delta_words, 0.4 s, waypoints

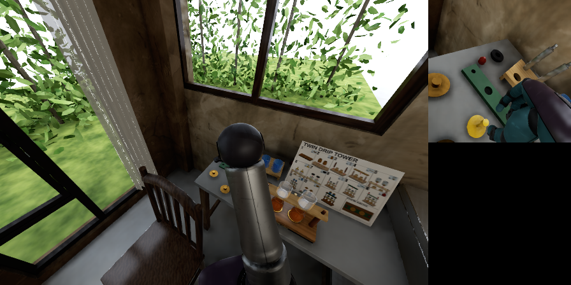R 118 677 572, 0 100 0, 24 -1 97, 14, tips 15 27 125, 16 67 125, 6 44 75, -9 40 66, -21 39 59. Base. Camera 1529, 0 62 79, 100 0 0

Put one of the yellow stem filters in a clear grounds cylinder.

R down 40 open 1t500500500i500500500m500500499r500500499l500500499 B501499500
